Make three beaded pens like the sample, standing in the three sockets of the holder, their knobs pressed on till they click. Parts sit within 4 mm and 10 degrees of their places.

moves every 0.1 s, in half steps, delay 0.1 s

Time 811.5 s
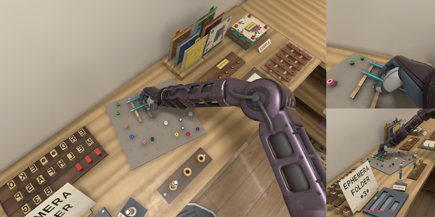C564 R485679340458588479455500589014t513521604i513558606m506536562r491534556l482533550e557598302

hold
hold
R500500498t499510500i500494500
hold
Rt500505500i501493500
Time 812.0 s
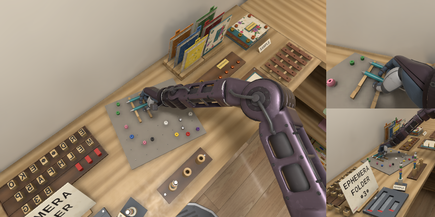C564 R485679340458588479455500589006t513527605i513554606m506536562r491534556l482533550e557598302

hold
Rt500505498i501493498m500500499r500500499l501500499
Rm500500497r500500497l501500498
R501486496t500505499
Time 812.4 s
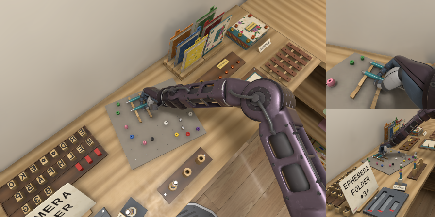C564 R485679340458588479455500589000t513530604i513549605m506536561r491534555l482533549e557598302

R503466493m500500497l500500498
R510450480506494501500r500500498
R523444459518482501500m500500498l500501498
R532450443531470502500r500501498
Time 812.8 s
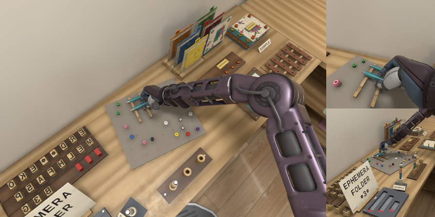C564 R487671336459589482450495587000t513530604i513549605m506537558r491534552l482533547e564591302

R535460436542460504500
R533470437546456506500e593516499
R533474439548454505500
R530478443550454505500
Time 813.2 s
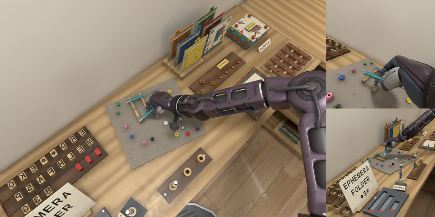C564 R494664325459591498429470564000t513530604i513549605m506537557r492535551l482534546e582593302

R530482445550452505500t501505499
R531486447550452505500i501495499m500500499
R531486447550452505500t501506498r500500499l500500499
R531486447552452504500
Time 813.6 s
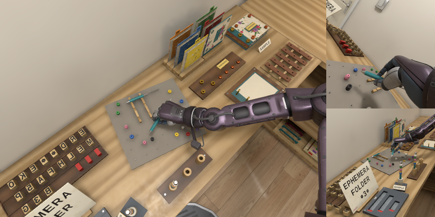C564 R500661315454587516416452523000t513530604i514549605m506537557r492535551l482534546e597600299

R529486448552452504500m500500499
R529488448550452505500
R529490448550450505500
R531490449552450504500
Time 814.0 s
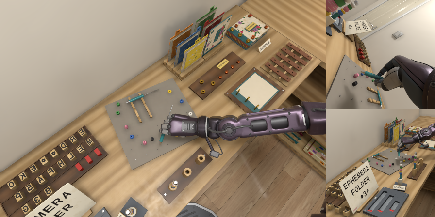C564 R506658305444577529417449476000t513531604i514549605m506537556r492535550l482534545e610610292

R533490451552452504500
R533490451552454504500
R531488449550452505500
R530488445550452505500
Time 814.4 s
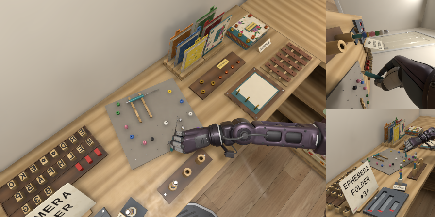C564 R513655295431564534434464434000t513531604i514549605m506537556r492535550l482534545e620623282

R532490443550452505500
R535492440548456505500
R537494440544458504500
R534498445535466503500
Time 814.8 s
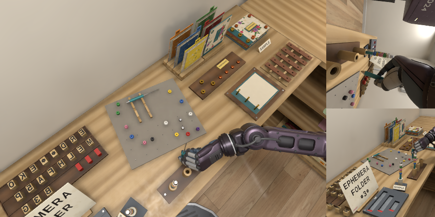C564 R520654283420551530459489409000t513531604i514549605m506537556r492535550l482534545e627622276

R526506456525476501500
R515510471513486502500t500504499
R506506487t500503499
Rm500500501l500500501
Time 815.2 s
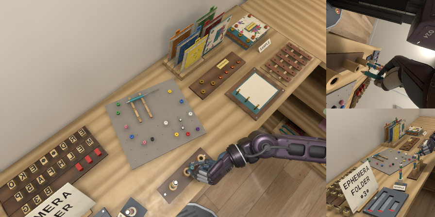C564 R524655277415546526470500405000t513530604i514549605m506537556r492535550l482534545e630621273

R498500498i500496499r500500501
Rt501505499
hold
R496504501496500499500
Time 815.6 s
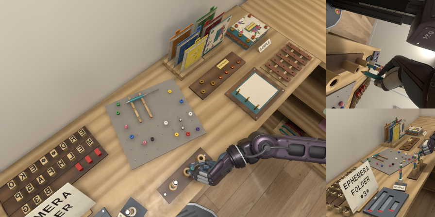C564 R524655277415547526470500405000t513530604i513549606m506537557r492535551l482534546e630621273

R496508503490500500500
R496514503
R498520500496500501500
R498526498
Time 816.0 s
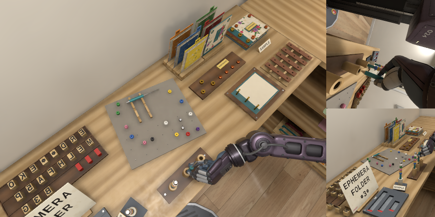C564 R524657277415548524470495405000t513530604i513549606m506537557r492535551l482534546e629623273

R498530498
R498534500
R498536498
R498534498
